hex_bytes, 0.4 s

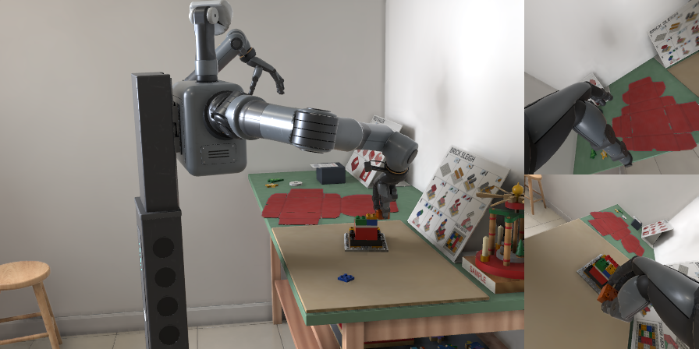R 326 478 1700, 0 100 0, -9 0 100, 25, tips 16 27 123, 26 69 124, 6 68 124, -13 42 56. L 9 182 2346, 0 100 0, -96 0 -27, 96, tips 17 13 122, 29 -106 123, 6 -107 125, -18 -107 121. Base. Camera 629, -1 21 98, 100 3 0

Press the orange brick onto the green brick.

96CBA380D8067F89AEE55800800800800800800800800800800800800800800800800800800000800800800800800800800800800800800800800800800
